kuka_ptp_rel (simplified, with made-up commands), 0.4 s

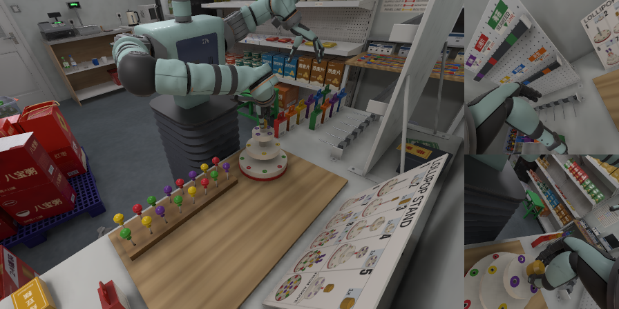R joints 89 44 -85 94 143 -65 -44, 415 -7 201, 0 0 -100, -44 90 0, 21, tips 12 22 105, 18 58 106, 4 55 106. L joints 111 74 -84 130 117 -115 147, 420 202 357, 0 0 -100, -87 -50 0, 81, tips 13 10 103, 18 -89 104, 3 -90 105. Torso joints 295. Base. Camera 838 -525 577, -60 52 -61, 69 72 -7

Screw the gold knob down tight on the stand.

R: PTP_REL {A1 2.18, A2 2.96, A3 -3.85, A4 5.59, A5 -7.80, A6 11.62, A7 9.89}
R: GRIP(2.3)
R: SET_thumb({thumb_x 3.6, thumb_y 30.2, thumb_z -13.2})
R: SET_index({index_x -0.9, index_y -22.5, index_z -8.9})
R: SET_middle({middle_x -0.1, middle_y -8.4, middle_z -4.8})
